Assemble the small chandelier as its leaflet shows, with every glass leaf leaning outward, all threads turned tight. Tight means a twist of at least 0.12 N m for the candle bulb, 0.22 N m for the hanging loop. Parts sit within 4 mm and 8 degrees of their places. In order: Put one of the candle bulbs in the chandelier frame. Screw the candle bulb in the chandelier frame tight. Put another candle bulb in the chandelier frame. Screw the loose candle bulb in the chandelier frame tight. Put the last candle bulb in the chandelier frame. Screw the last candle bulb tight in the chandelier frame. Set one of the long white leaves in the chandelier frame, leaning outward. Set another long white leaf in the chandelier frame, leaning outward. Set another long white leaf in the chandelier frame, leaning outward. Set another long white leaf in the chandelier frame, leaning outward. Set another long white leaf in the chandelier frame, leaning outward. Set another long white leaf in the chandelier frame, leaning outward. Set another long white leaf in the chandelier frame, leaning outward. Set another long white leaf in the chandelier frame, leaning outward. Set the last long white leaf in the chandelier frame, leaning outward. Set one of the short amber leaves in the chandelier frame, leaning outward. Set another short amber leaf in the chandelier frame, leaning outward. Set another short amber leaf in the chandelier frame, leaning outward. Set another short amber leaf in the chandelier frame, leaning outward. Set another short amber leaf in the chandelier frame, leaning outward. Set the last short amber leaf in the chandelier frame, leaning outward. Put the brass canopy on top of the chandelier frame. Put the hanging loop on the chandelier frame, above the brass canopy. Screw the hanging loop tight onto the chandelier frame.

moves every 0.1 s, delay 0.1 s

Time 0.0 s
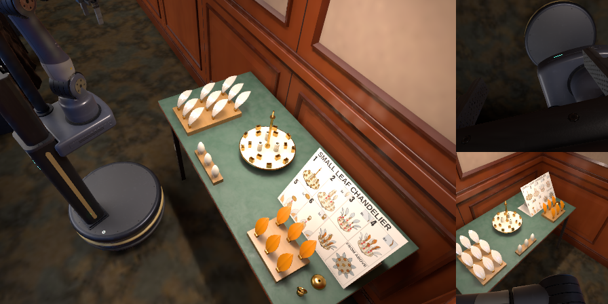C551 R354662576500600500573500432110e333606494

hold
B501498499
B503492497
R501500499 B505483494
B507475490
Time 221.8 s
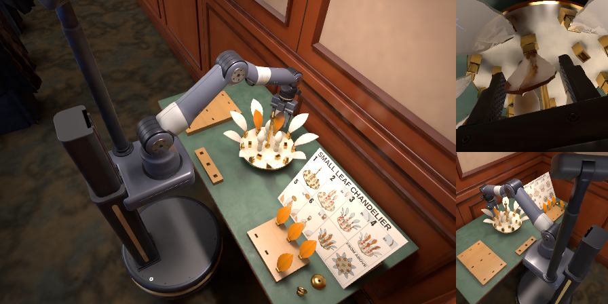C551 R565742494486597478585500447061e506649468

R502460487500502500500
R504468468500504500500
R504481451500505500500
R503492442500505500500
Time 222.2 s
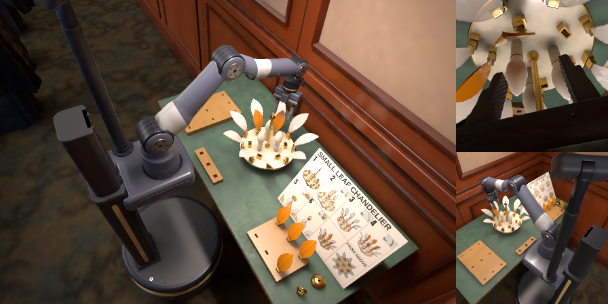C551 R566728485486597479583500444061e504641460

R502496440499505500500
R501498439499506501500
R500499440499506501500
R499500440499505500500
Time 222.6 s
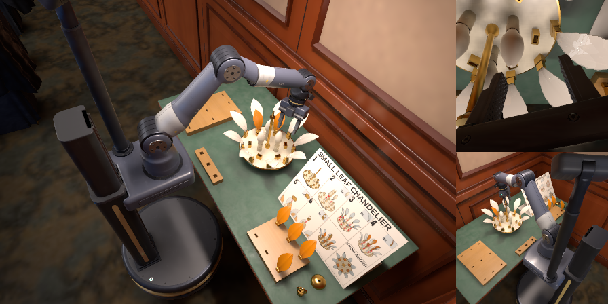C551 R567726459483596480577500437061e503635447

R499501440500505500500
R498501440500506500500
R497502441499506500500
R496503440499505500500
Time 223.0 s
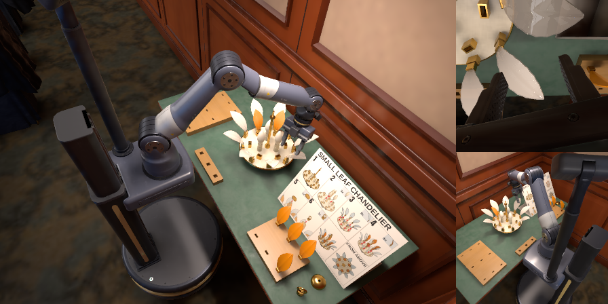C551 R567727433481596481572500430061e503633434

R496503440499505500500
R495504441499506500500
R494505441500506500500
R493505442500505500500
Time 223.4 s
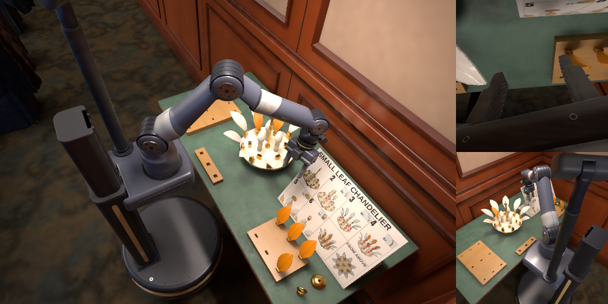C551 R566729407479596482565500424061e504633422

R493506441499505500500
R492507441499506500500
R491507441499506500500
R490508443499505500500
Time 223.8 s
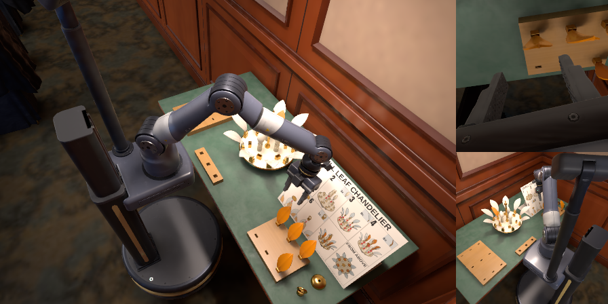C551 R563732381478596484559500419061e504637409

R490509443499505500500
R489510443500505500500
R489510442500506500500
R488511443499506500500
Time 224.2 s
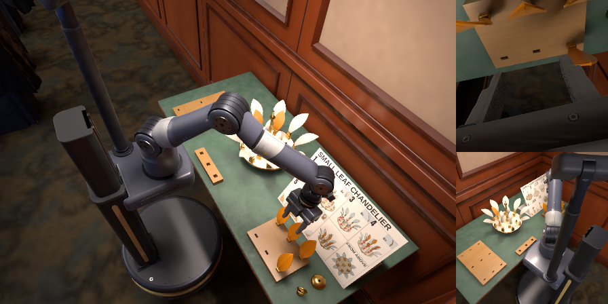C551 R559736355476596486552500415061e505644395

R488513448499505500500
R490519465499503500500
R493522483
R497515494
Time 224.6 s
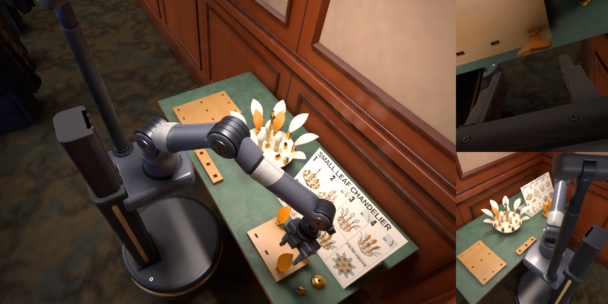C551 R554744336475596487546500411061e505653385

hold
hold
hold
hold
R499499501
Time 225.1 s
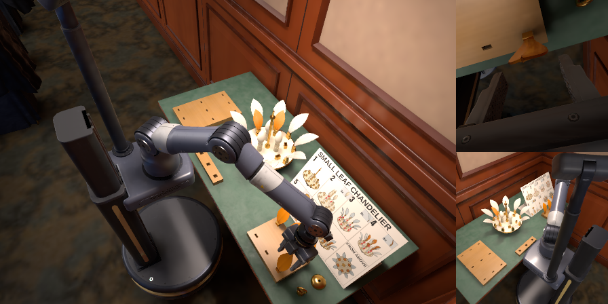C551 R554746335475596486547500412061e505654385

R498506501
R497518500
R496526499
R495527499
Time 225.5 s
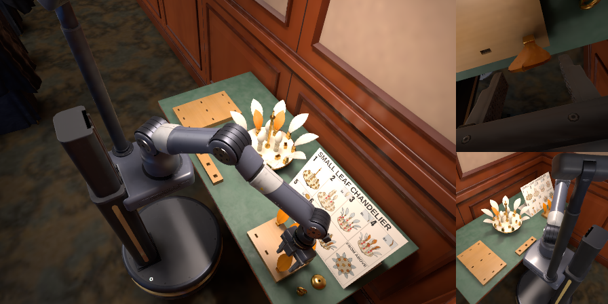C551 R553753335475596486547500412061e506657384

R496519499500500500469
R498509500
hold
hold
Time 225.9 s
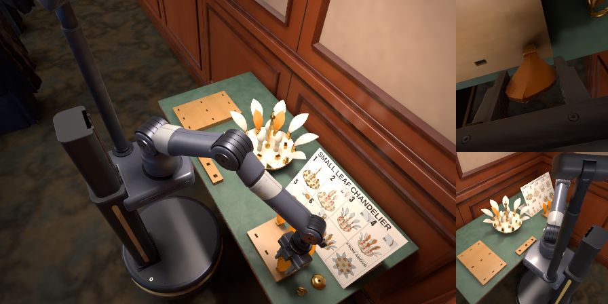C551 R553759335475596486547500412048e507659383

hold
hold
R499492501
R499479500
R499467501
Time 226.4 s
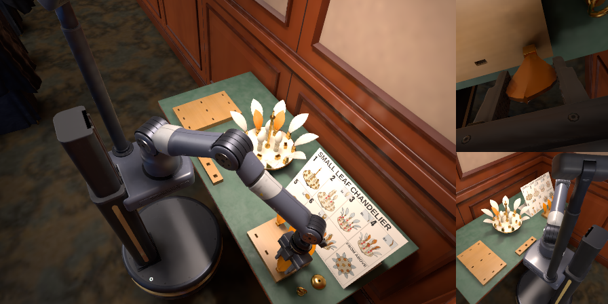C551 R553756335475596486547500412048e506657383

R499462503500499500500
R498463512500494500500
R495468526500486500500
R493475541500478500500
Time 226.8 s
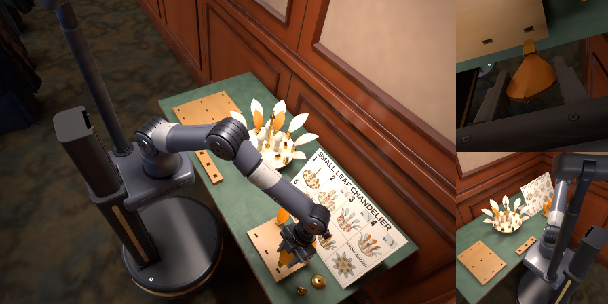C551 R552741338476596485553500415048e502645389

R491481552500472500500
R490485557501469500500
R490486559501468500500
R490487559501468500500
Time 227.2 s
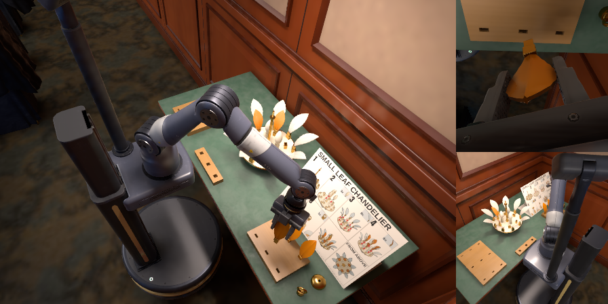C551 R548734361485596476583499445048e493628405

R490488559501468500500
R491489559501469500500
R491491559501469501500
R491492560501468501500
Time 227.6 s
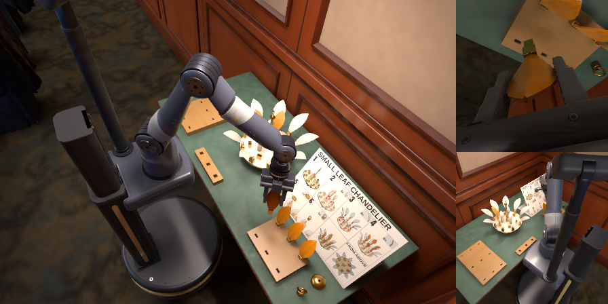C551 R544729387498596472600500490048e482617420

R491492560501468500500
R491493560501468500500
R491494561501468500500
R491495561501468500500
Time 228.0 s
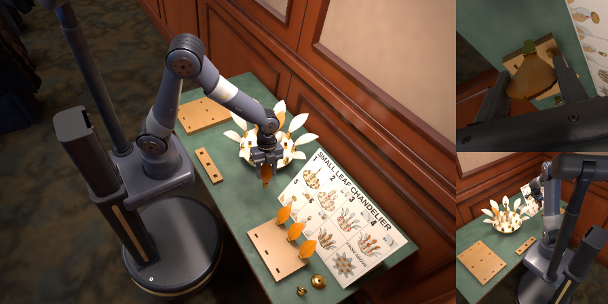C551 R540726413511596474592500538048e471611430

R491495562501468500500
R491496562501468501500
R491498562501467501500
R491499562502468501500
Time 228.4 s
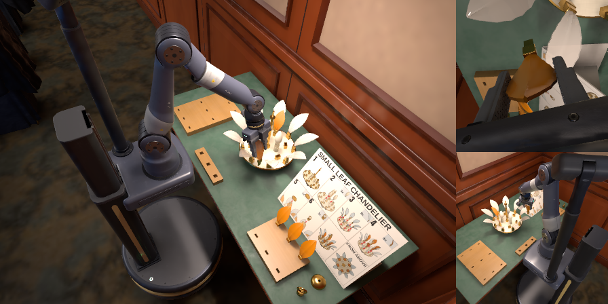C551 R536724440521596482563501577048e464609437

R491500562502468501500
R491503561501469500500
R491509557501471500500
R493518544501478500500
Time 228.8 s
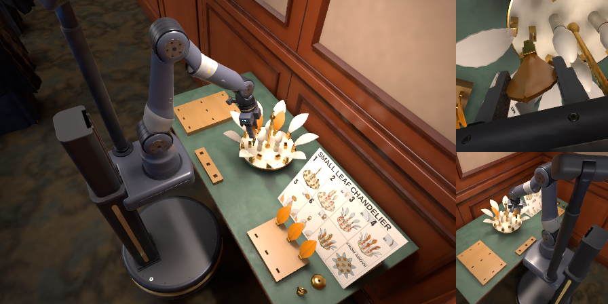C551 R531725466526596494521501598048e463610443

R497526524501488501500
R500523509501495501500
R501512502
hold
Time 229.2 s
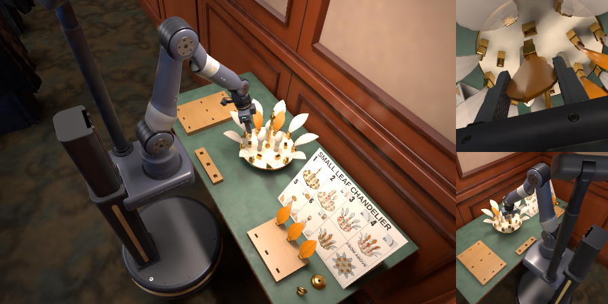C551 R530735476526597499504500600048e469613449

hold
R500508499501500499500
R501517500
R501519500
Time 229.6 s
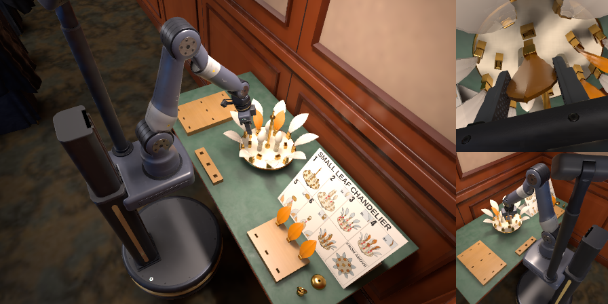C551 R530737476527596500503499600048e472614450

R500516499
R499515499
R499514499501501500500
R500508499
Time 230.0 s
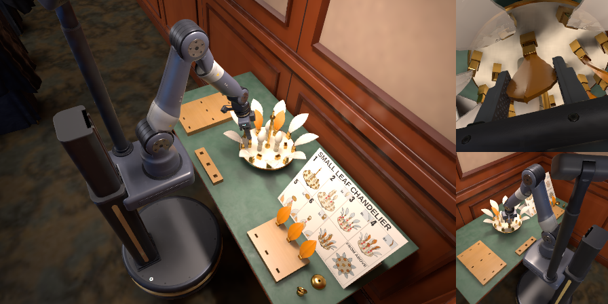C551 R530745476527596500504499600048e477617453

R500502499500500500500
hold
hold
R500502499500500500513
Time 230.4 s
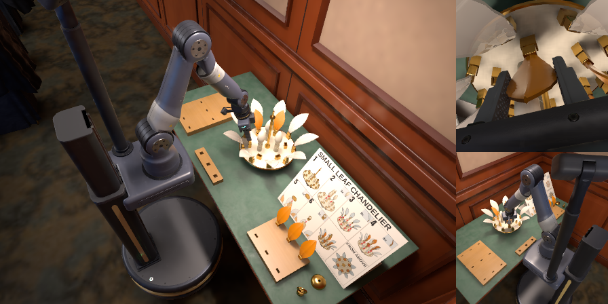C551 R530746476527596501504498600048e477617453

hold
R500501500
hold
R499496499
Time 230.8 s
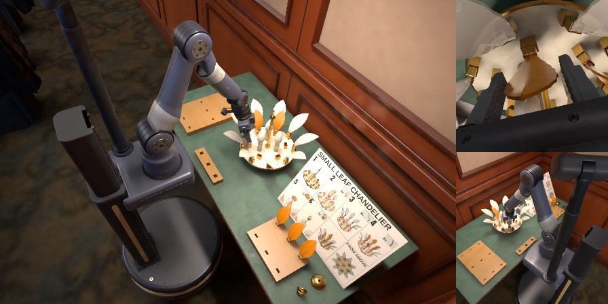C551 R530746476527596500504498600061e477618453

R498484499
R497471497500502500500
R501465484500512500500
R507466468500523501500
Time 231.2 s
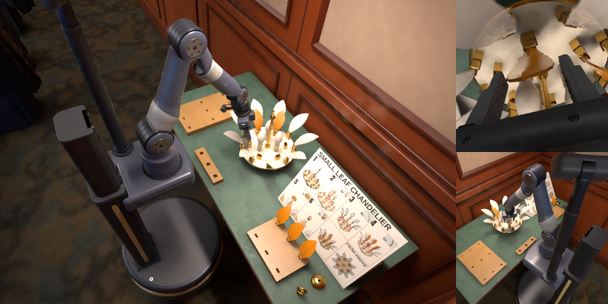C551 R529738475527596500508498600061e470613448

R514473454500534501500
R518480445499541500500
R519486441499544500500
R519490440499545500500
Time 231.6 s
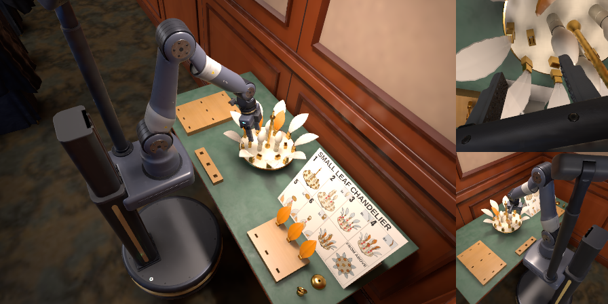C551 R536727454522596486557498582061e468611440

R518494441498545500500
R518498442498545501500
R518502442499545501500
R517505443499545500500
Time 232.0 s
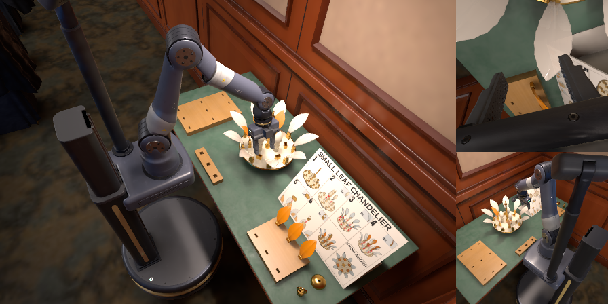C551 R544725429507597475596500528061e478614434

R517509443498545500500
R517513444498545500500
R517517444498545500500
R517520445499544500500
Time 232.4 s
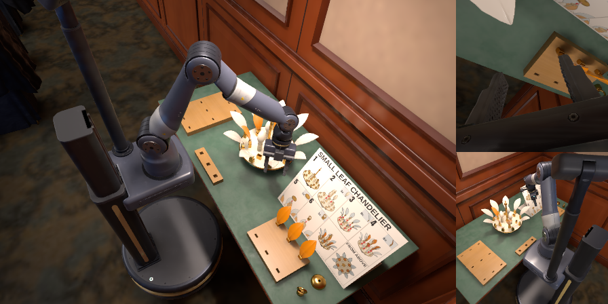C551 R551729405489596475592500461061e493624423

R517524446499544500500
R515526452499540500500
R509529467499527500500
R502528483499513500500
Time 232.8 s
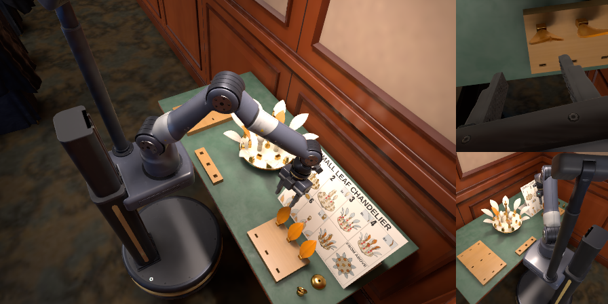C551 R559740383476596485552500415061e506639410

R499518494
hold
R499499501
hold
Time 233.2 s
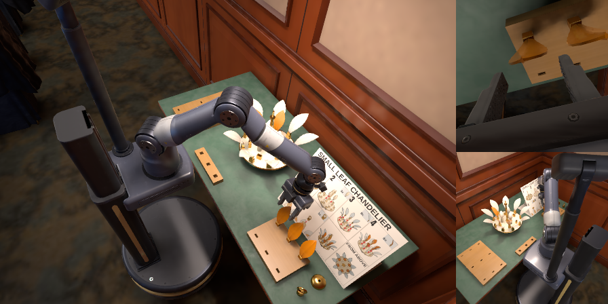C551 R559746380474596486546500411061e508642408

hold
hold
R499499501
R499499502
hold
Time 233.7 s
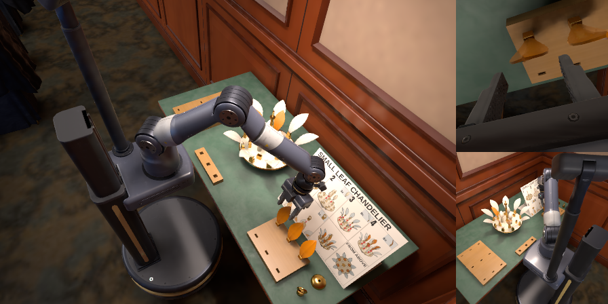C551 R559746381475596486547500412061e508641408

hold
hold
R497513499501500499500
R495525498501500498500
R495529498501500498500
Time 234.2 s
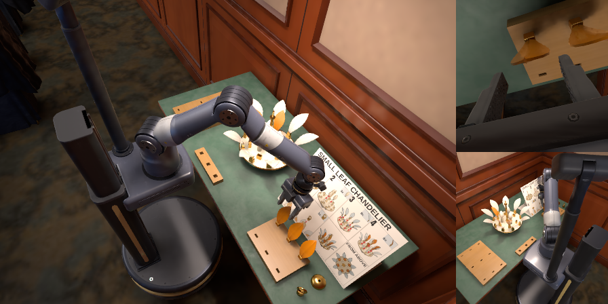C551 R558750380475596487547500412061e509643407

R496524498501500499469
R497515499
hold
hold
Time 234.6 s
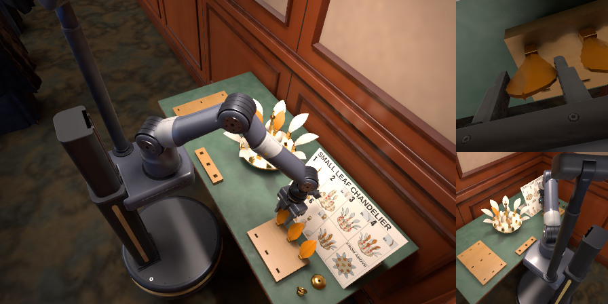C551 R557759380476596488547501412048e511646406

R499498500
R499486500
R499472500
R499463501
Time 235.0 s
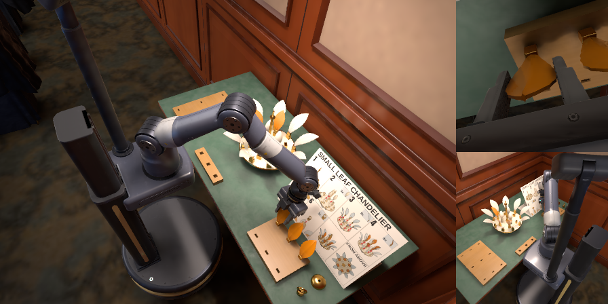C551 R557755380477597488547500412048e508643407

R500461505500501500500
R503462518500503500500
R506467534500505500500
R509472547500507500500
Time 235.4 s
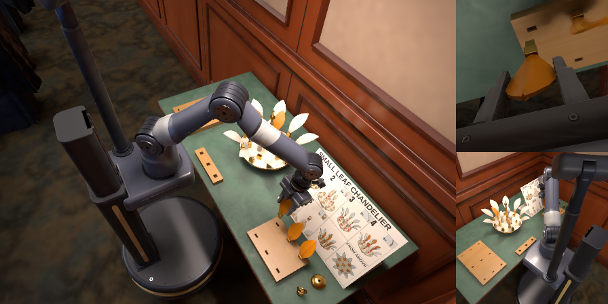C551 R558739385477597489544500410048e503635412

R510476555500509500500
R511478558500510500500
R511480558500510500500
R511482559501509500500
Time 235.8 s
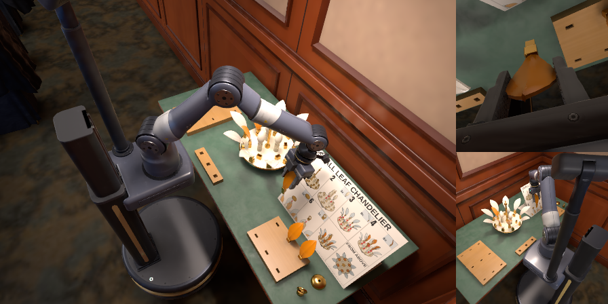C551 R563729409475597491531499405048e503633424

R511484560501509500500
R511486560501510500500
R511487561500510500500
R511490560500510500500
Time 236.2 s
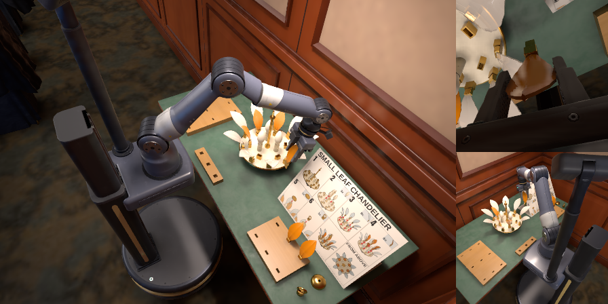C551 R568722435474597495517500402048e505635435

R511492561501510499500
R511495560501510499500
R511499558500509500500
R508515547500507500500
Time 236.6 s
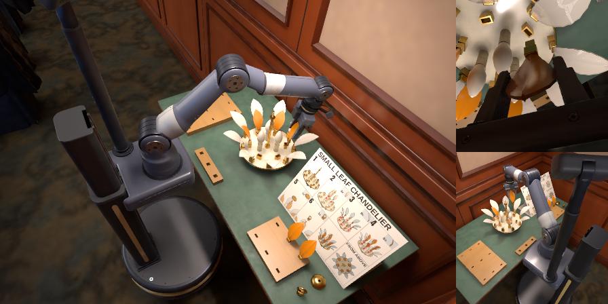C551 R573719462474597499502500400048e509642446

R505530530501505499500
R502535515501503499500
R501533505
R500519500
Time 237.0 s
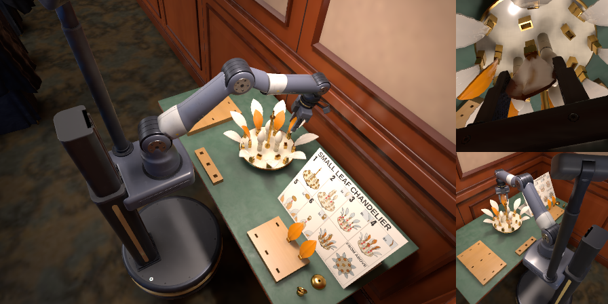C551 R575732474474597501496500400048e513650451

R499506499
hold
hold
hold
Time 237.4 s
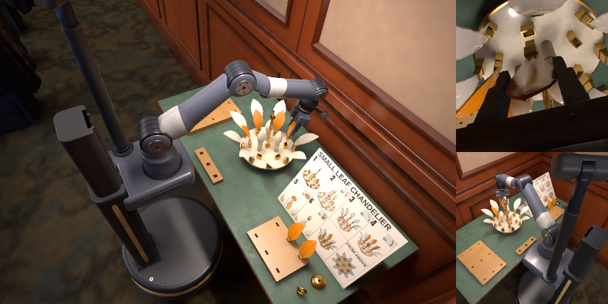C551 R575735474475597501496500400048e513650451

hold
R500499499
R500499498
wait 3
R499508500501501499500
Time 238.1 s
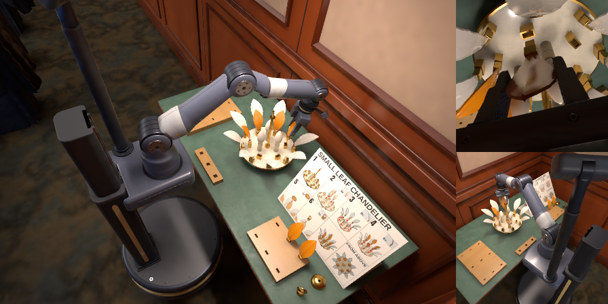C551 R575735474475597501496500400048e514650451

R498516501
R498517500
R499515500500500499500
R500514499
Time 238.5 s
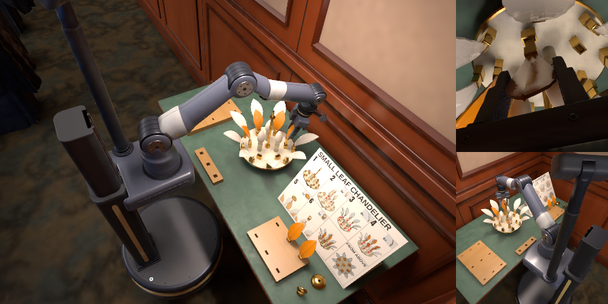C551 R575741474476597502495501400048e515652451

R499513500
R499508499
hold
hold
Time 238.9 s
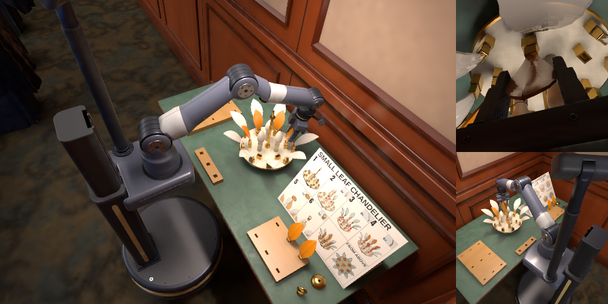C551 R575745474476597502495501400048e515653451

R499502500500500500513
hold
hold
hold
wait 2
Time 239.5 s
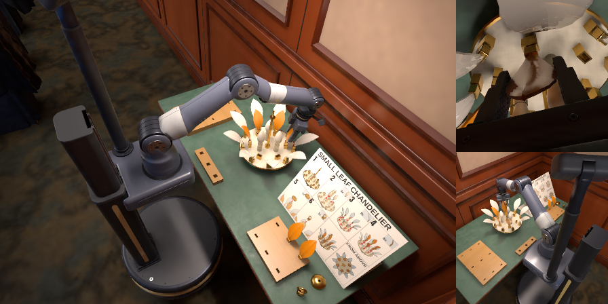C551 R575746474476597502495501400057e516654452

hold
R499498499
R500491499
R501478499
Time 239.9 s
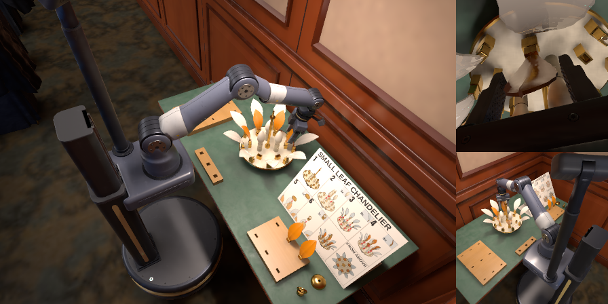C551 R575745474476597502495501400061e515653451

R502466496
R502459491500499500500
R501466477500496500500
R498484457500494501500
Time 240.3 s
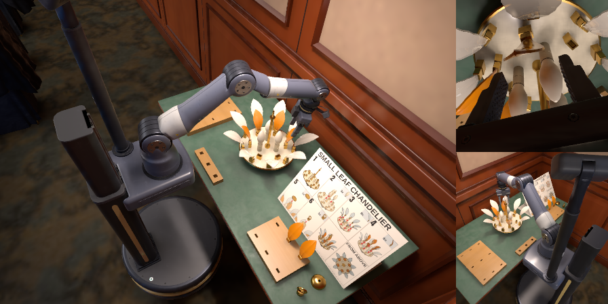C551 R576730470476597502498501400061e512647448

R495498443500493501500
R494504439500492501500
R494506440499491501500
R495506440499491501500
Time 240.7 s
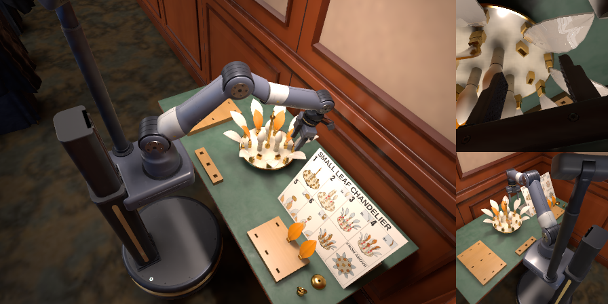C551 R574731444475597499510501400061e511643437

R494506439499492501500
R494506440499492500500
R494506439499492500500
R494506440499492501500
